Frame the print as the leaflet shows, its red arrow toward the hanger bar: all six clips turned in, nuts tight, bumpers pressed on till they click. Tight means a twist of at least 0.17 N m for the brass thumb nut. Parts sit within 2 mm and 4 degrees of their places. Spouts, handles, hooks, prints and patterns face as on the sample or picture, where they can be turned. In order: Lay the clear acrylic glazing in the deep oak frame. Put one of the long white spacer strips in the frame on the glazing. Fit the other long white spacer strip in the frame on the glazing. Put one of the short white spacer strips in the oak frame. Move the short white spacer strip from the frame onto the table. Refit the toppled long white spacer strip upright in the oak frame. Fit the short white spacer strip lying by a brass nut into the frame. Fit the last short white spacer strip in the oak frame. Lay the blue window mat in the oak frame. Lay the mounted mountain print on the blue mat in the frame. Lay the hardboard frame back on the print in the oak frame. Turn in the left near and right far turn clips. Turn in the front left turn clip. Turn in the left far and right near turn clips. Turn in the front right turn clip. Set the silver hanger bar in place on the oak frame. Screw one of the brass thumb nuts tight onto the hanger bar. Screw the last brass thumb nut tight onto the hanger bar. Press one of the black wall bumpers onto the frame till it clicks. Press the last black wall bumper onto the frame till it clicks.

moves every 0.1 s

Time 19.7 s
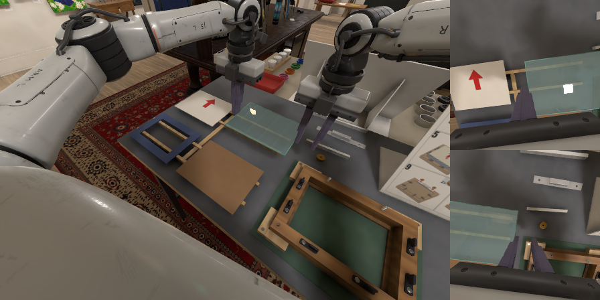C551 R558586328502600499578498438033e584501263 L510586365499600501579501439000e443526332

R516497458 L525497451499501499500
R517498456 L526498450
R517498456e528483463 L526499450
R517498456e527488462 L526499449
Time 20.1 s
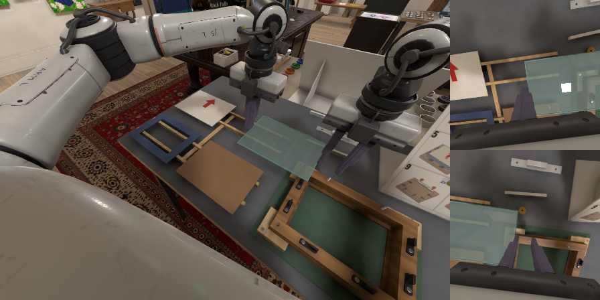C551 R566586308502600500578499438033e597493248 L519586345498600501579502439000e446526332

R517498456e533500461 L526499449
R517499456e533505459 L526499449
R517499456e531509458 L526499450
R517498456e531515455 L526498450
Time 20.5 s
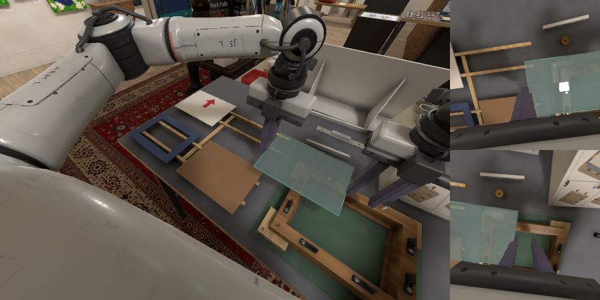C551 R576586287502600500578499438033e611494230 L528586325498600501579502439000e454525331

R517498456e531523452 L526498449
R518499456e526524450 L526499449
R517500457500499502500e521526449 L525499451498500498500
R515500461e517530451 L524499454
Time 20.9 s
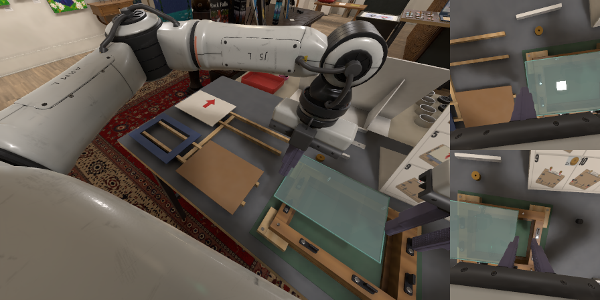C551 R585586268501600500579499439033e622504208 L537586305498600501579502439000e466524328

R511504471e510524464 L519503464
R506507482 L514506475
R500507492 L509507486
R497505499e503508496 L506505493
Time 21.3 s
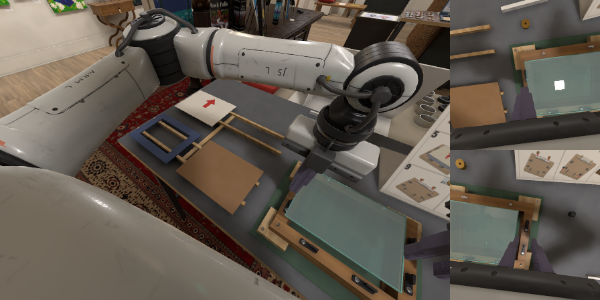C551 R588589260502600499579498439033e625511196 L541589297498600501579502439000e473524325

R496503502
L505500496
hold
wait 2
R496501502 L504499495499500498500
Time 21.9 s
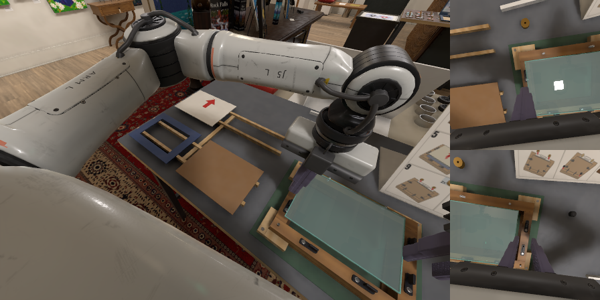C551 R588589260502600499579498439033e625513197 L541589297498600501579502439000e473525325

R496504502500500503500 L504499495498500499500
R496508502499500504500 L504500495497500499500
R496511502499499504500 L504501495497500499500
R496511502 L504501495497500499500
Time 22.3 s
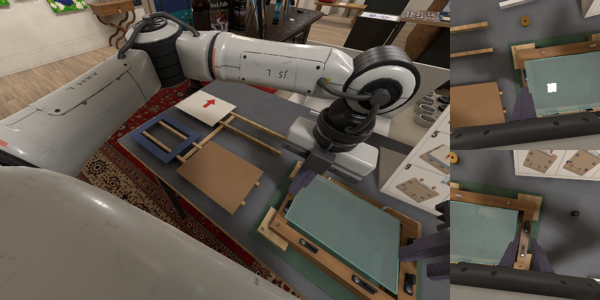C551 R588593260500600496579498439033e626514198 L541590296496600499579502439000e473525325

R496510502 L505502495
R497508503501500502500e502509501 L505503497
R498507504e502510502 L505503498
R498507504502500501500 L505504498500500497500
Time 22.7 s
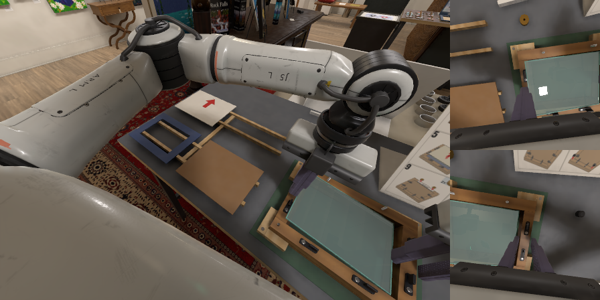C551 R588597260499600496579498439033e627517199 L541591296496600498579502439000e474526325

R497508504504500500500 L504506498501500497500
R497508503504500500500 L503506498501500497500
R498507502503500500500 L502506498501500497500
R499505500 L501504499
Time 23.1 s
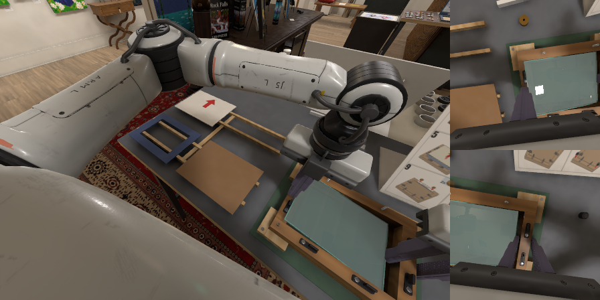C551 R588601260501600499580499439033e627518199 L541594296499600500579501439000e473527325

R500502499 L500502500
R501501499 L499502501
R501500499 L498501501
hold
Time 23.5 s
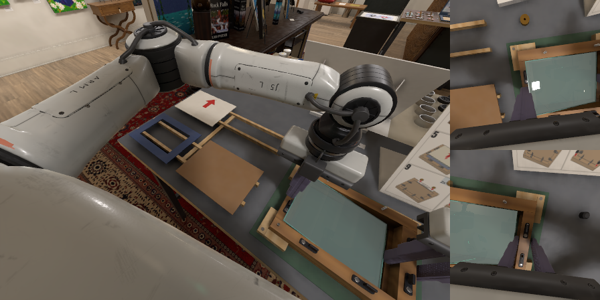C551 R589601260500600500579500439034e627519197 L541595297500600500579500439000e472528326

hold
hold
R500499500
R500497500 L500501500
R500495500
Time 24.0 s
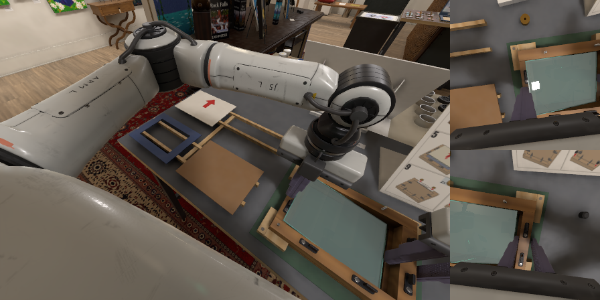C551 R589601260500600500579500439034e627519196 L541595297500600500579500439000e472528326

R500494500 L500501500
R500496500 L500501500
hold
R500500500
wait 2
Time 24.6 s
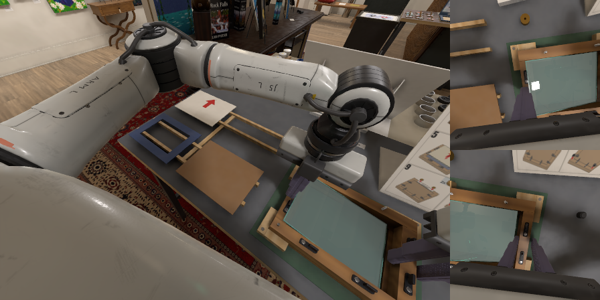C551 R589599260500600500579500439034e627519196 L541595297500600500579500439000e472528326

R500495500
R500489500
R500484500 L501501499
R500482500 L503501498
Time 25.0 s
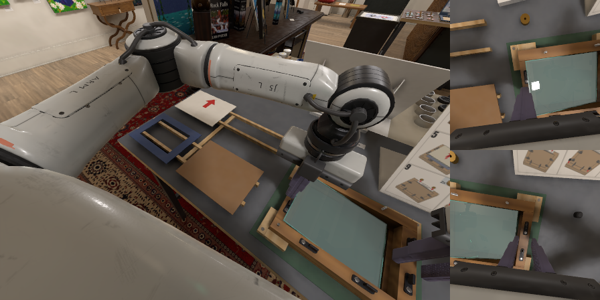C551 R589595260500600500579500439034e627518195 L541595297500600500579500439000e472528326

R500484500 L506501496
R500488500 L507501495
R501494500 L506501495
R501498500 L505501496
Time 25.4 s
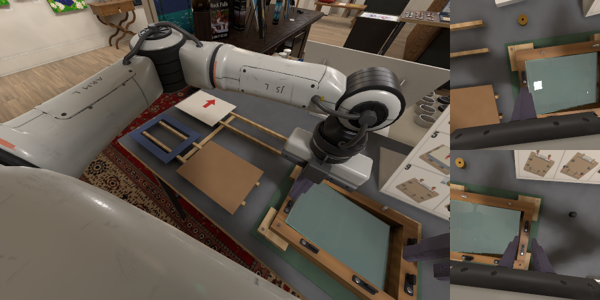C551 R589589260500600500579500439034e627517195 L542595296499600501579501439000e474528325

L504501496
hold
hold
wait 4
L501501498
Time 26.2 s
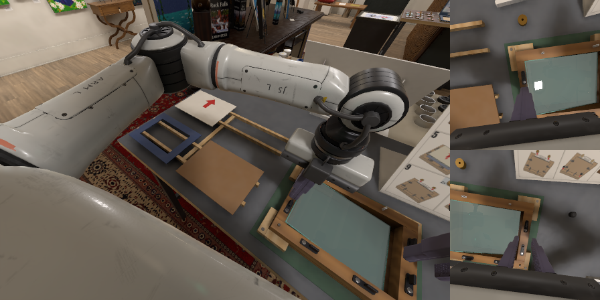C551 R589589260500600500579500439034e627517195 L543595296499600501579502439000e475528325

R501500500 L500500500
L502500497
L505500495
L505500494
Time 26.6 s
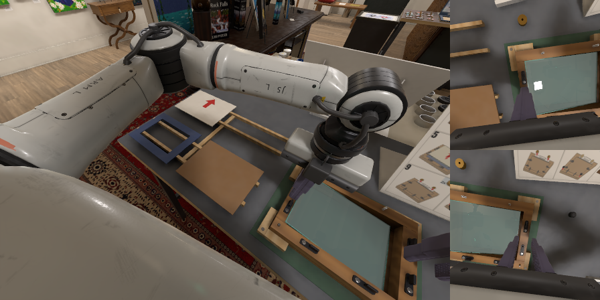C551 R589589260500600500579500439034e627517194 L543595296499600501579501439000e475528325

hold
hold
L499500500
L495500503
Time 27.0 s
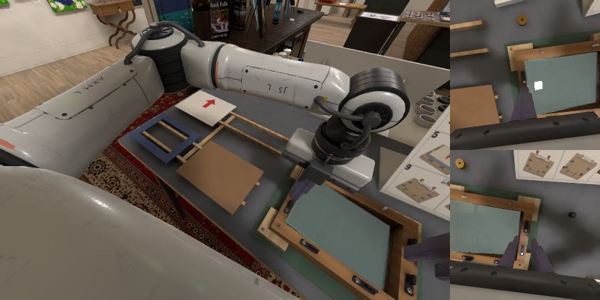C551 R589589260500600500579500439034e626517194 L542595296499600501579501439000e474528325

L495500504
L499500502
L506500496
L511500491
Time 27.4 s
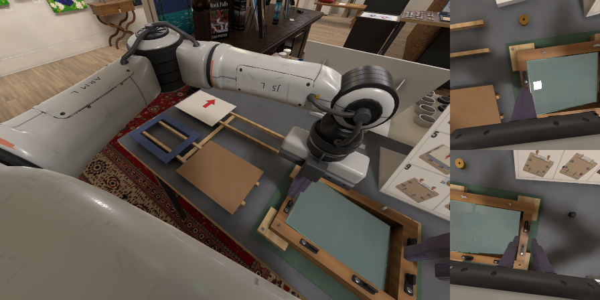C551 R589589260500600500579500439034e626517195 L542595296500600500579500439000e473528325

L508500493
hold
L498500502
L497500503
